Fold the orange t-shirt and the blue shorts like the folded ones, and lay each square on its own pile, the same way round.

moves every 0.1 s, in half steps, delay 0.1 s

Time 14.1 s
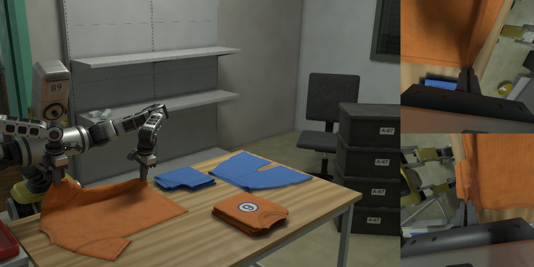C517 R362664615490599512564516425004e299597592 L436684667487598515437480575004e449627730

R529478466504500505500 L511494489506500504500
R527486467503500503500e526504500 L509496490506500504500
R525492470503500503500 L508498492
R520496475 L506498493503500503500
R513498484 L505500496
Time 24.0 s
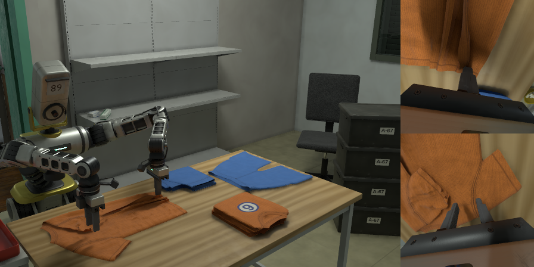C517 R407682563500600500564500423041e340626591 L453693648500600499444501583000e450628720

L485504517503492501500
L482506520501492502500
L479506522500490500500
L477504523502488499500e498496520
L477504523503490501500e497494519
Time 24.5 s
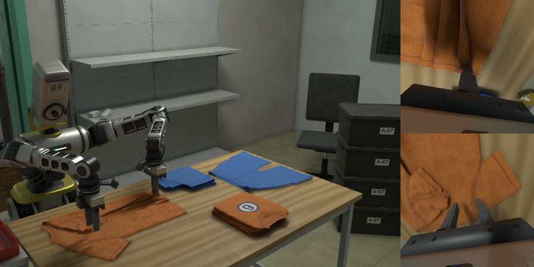C517 R407682563500600500564500423041e340626591 L449693653501600499438501578000e450628725

L477504523501490502500
L479504522501490502500
L480504519503490501500
L483504516503492501500
L486504514501494502500
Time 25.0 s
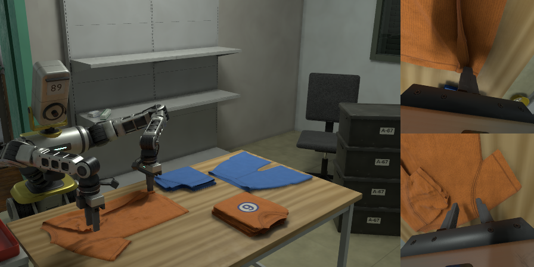C517 R407682563500600500564500423041e340626591 L444693658501600500431501572000e449628729

L491504510501496502500
hold
hold
hold
L499496503
L499486503501502502500
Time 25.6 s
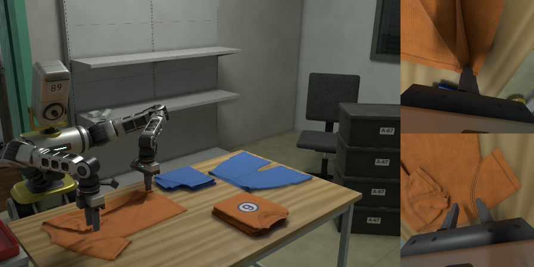C517 R407682563500600500564500423041e340626591 L442693659500600500429501571000e449628730

L500476500501506502500
L502470499500506500500
L503470497500506500500
L504468494500506500500
L507468491
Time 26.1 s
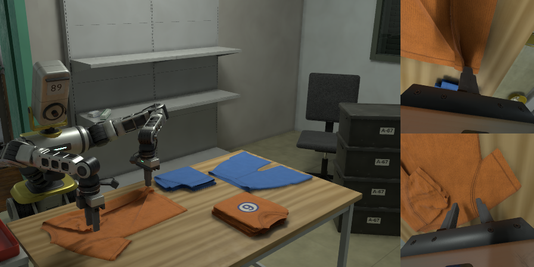C517 R407682563500600500564500423041e340626591 L442686659500600500433500574000e448626731

L507472491502504499500
L509478490500504500500e495484489
L507482491500504500500
L505490496
hold
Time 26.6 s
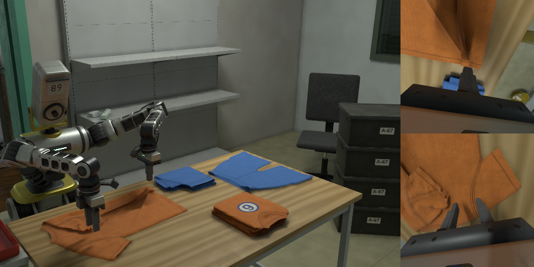C517 R407682563500600500564500423041e340626591 L444679656500600500435500576000e448623728

hold
L500500500
L500502500500500500540
L498506501497500497500
L497510503493500494500
L496514506491500493500
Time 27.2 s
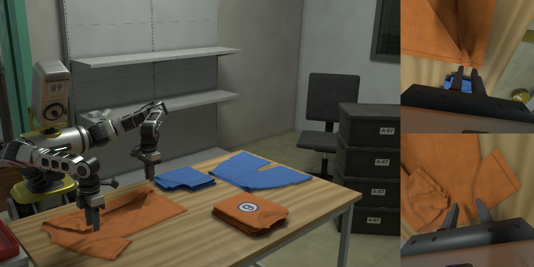C517 R407682563500600500564500423041e340626591 L444680656501600499436502576040e448624730

L496518506490500491500
L496520506490500491500
L494520507490500491500
L493516505491500493500
L495512504493500494500
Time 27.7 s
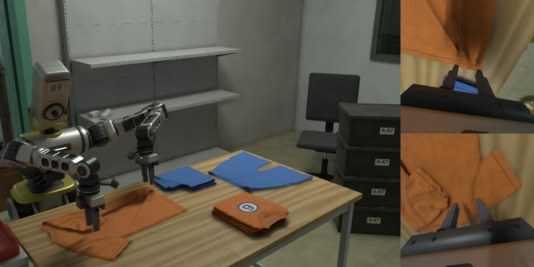C517 R407682563500600500564500423041e340626591 L443685658509599489436514576040e448628736

L499508503
hold
L500500500500500500500
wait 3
L499504498
L498508494
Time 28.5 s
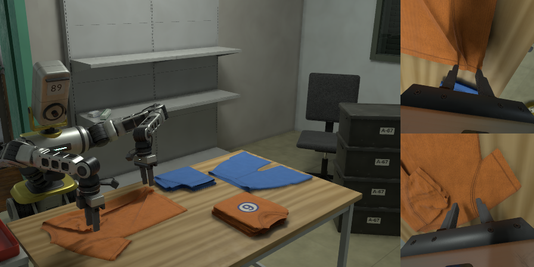C517 R407682563500600500564500423041e340626591 L442686659511599487436517575040e447629737

L497512493
L496512491
L498512490
L500510489
L504508488
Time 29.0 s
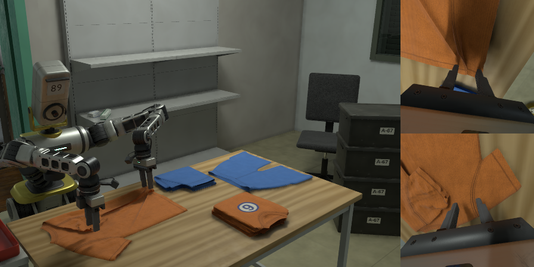C517 R407682563500600500564500423041e340626591 L442690656511599487436517575040e448629734

L507504486
L513500484
L518500480
L522500474e502488478
L525500470e502488473
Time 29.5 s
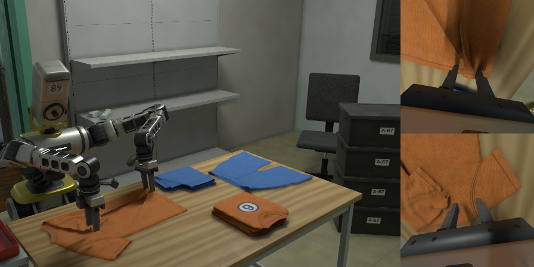C517 R407682563500600500564500423041e340626591 L445690652511599487436517575040e449627729

L526498468e502490473
L527500467
L526500470
L522500474
L518498480501500502500
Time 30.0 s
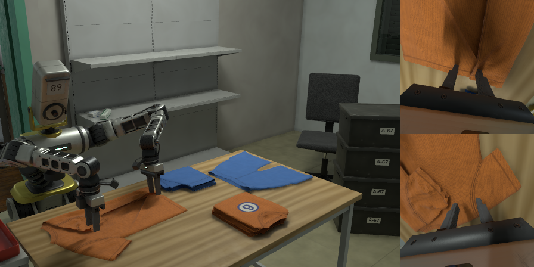C517 R407682563500600500564500423041e340626591 L452690643511599487436517575040e449626721

L515494485504500505500
L515486489509500507500
L514480492512500508500
L514476497510500509500
L513476499510500509500
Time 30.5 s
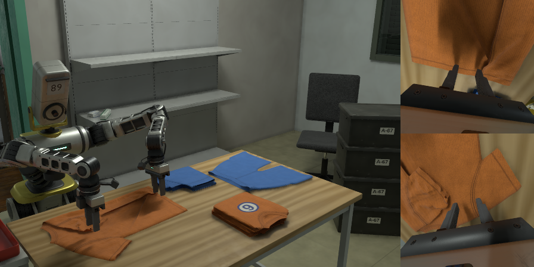C517 R407682563500600500564500423041e340626591 L456687640505600494436508576040e449624714

L513476499509500507500
L511480500507500506500
L505488502
hold
hold
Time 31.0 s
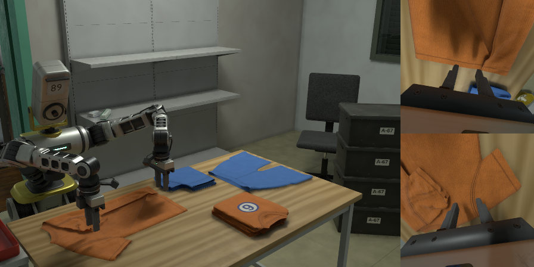C517 R407682563500600500564500423041e340626591 L459682640500600500436500576040e449624712

hold
B504500500
B515500500
B532500500
B545500500
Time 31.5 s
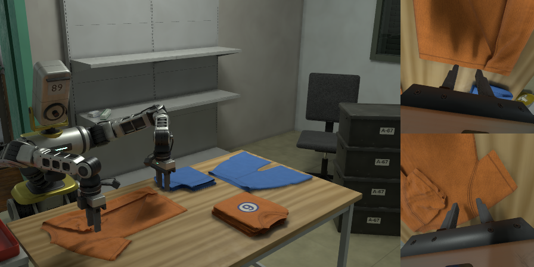C517 R411682559500600500564499423041e344626586 L463682635500600499435501576040e453624707

B551500500
B550500501
B541500501
B527500500
hold
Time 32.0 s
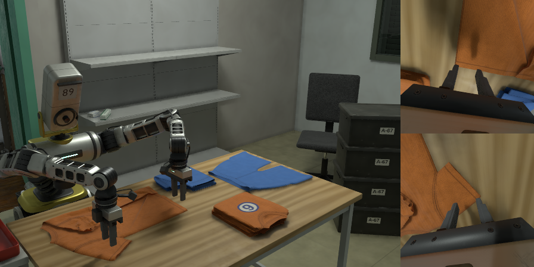C517 R426682540500600500564500423041e360626568 L478682617500600500435500576040e468624689

hold
hold
hold
hold
hold
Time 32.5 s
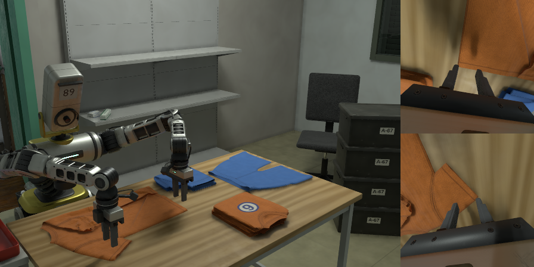C517 R426682541500600500564500423041e359626569 L478682617500600500435500576040e468624689

R500506500500500500497 L500506500500500500497
R499516498500500500497 L500516500500500500497
R497522499 L500522500
R497524499500500500497 L500524500
R499526498 L498528501
R499528498 L501530502
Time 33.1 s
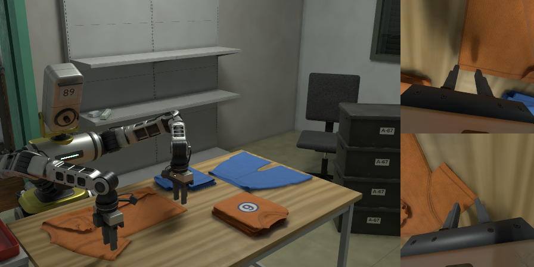C517 R426687540500600500564500424035e359628567 L478687617500600500435500576037e469626689

R498528496 L501528502
R497526497 L500524500500500500497
R497522499 L500520500500500500497
R500516500 L500518500
R500510500
